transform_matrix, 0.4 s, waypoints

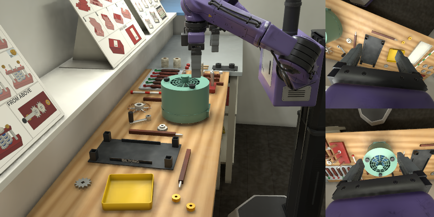R 359 14 331, 0 0 -100, 0 100 0, 94. L 444 384 352, 0 0 -100, 0 100 0, 94. Base. Camera 471 1472 704, 7 -91 -41, -100 -6 -3
right matrix: -1.000 0.000 -0.002 0.359 0.000 1.000 0.001 0.014 0.002 0.001 -1.000 0.331; gripper: 0.094
left matrix: -1.000 0.001 -0.001 0.444 0.001 1.000 0.000 0.384 0.001 0.000 -1.000 0.352; gripper: 0.094
base: 0.000 0.000 0.000

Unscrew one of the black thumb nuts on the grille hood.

right matrix: -0.917 0.399 -0.001 0.365 0.399 0.917 0.001 0.008 0.001 0.000 -1.000 0.322; gripper: 0.085
left matrix: -1.000 0.000 0.000 0.443 0.000 1.000 0.000 0.385 0.000 0.000 -1.000 0.352
base: 0.000 0.000 -0.001
